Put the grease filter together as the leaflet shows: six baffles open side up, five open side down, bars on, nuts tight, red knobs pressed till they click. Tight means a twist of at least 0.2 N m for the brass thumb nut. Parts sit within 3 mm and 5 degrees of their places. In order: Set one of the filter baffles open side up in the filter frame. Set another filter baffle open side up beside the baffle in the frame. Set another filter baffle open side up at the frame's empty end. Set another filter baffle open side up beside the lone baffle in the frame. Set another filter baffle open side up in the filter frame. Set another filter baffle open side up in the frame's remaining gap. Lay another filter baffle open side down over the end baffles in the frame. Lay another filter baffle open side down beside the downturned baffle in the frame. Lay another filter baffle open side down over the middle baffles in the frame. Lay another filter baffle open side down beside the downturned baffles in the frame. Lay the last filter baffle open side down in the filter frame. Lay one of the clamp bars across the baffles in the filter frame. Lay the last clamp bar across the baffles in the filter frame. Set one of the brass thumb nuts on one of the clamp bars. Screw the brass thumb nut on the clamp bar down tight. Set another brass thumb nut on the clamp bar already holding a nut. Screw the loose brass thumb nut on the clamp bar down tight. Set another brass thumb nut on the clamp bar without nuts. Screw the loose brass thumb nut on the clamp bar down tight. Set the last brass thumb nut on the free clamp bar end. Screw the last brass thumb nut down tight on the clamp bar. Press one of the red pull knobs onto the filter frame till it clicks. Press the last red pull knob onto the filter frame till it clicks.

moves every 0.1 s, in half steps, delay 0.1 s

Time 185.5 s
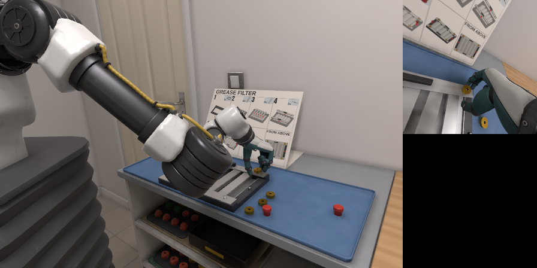C517 R545597440499600500587500550035t515522624i524572625m507572625r490540566l479539560e497543350

R510494561
R469496573
R441496542
R442494496t508507500
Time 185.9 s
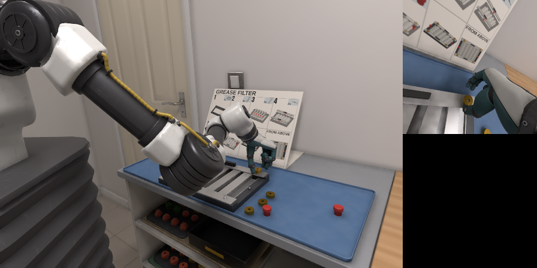C517 R538597450499600500587501550036t514521625i523572625m507572625r490540566l479539560e489552362

R486498441t502503500
R533498419t500501500
R557500455
R548500511m499497499
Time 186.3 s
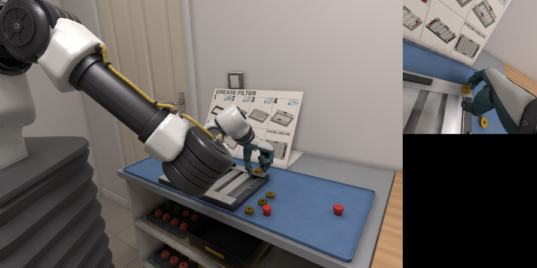C517 R543597440500600500587500550035t515522625i524573626m507572625r490540566l479539560e497543350

R510496561
R469496573
R442494541
R442494496t509507500
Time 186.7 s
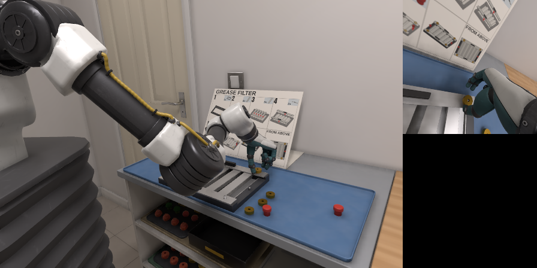C517 R540597451499600500587501550037t513520625i523572625m506571625r490540566l479539560e489552362

R486500441t503503500
R531498421t500501500
R555500453t499500500
R551500509
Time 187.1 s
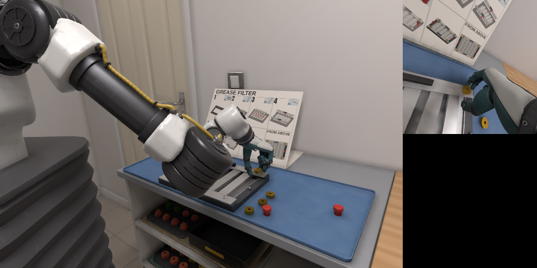C517 R543597440500600500587500550035t515522625i524573626m506572625r490540566l479539560e497543350

R513494561
R473494572
R469494540503500494500
R483494500506500492500t512507500
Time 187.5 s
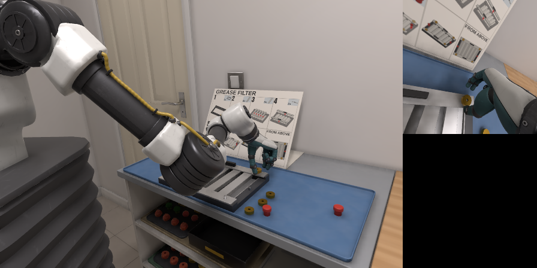C517 R543597450500600501587499550038t512518625i523572625m506572625r490540566l479539560e490551362

R494498472t505505499
R494498472t501501500
R494496483
Rt498500500
